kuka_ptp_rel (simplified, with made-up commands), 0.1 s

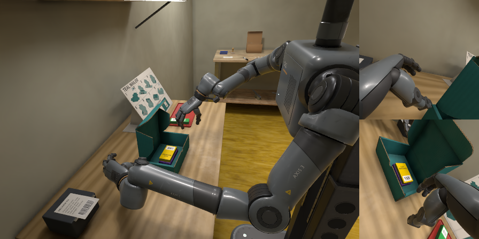R joints 21 66 -46 134 33 -63 39, 484 -158 999, 2 -10 -99, 87 49 -3, 63, tips 17 7 124, 27 86 125, 6 86 125, -16 87 121. L joints 20 22 -5 81 85 -43 3, 681 148 994, 13 -90 -41, -98 -6 -19, 75, tips 17 -1 124, 28 -92 125, 6 -92 124, -17 -93 121. Torso joints 766. Base. Camera 317 686 1506, 22 -85 -49, -97 -22 -4

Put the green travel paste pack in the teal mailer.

R: PTP_REL {A1 0.25, A2 2.84, A3 0.81, A4 -1.24, A5 6.23, A6 4.14, A7 -6.73}
R: GRIP(63.1)
L: GRIP(75.0)
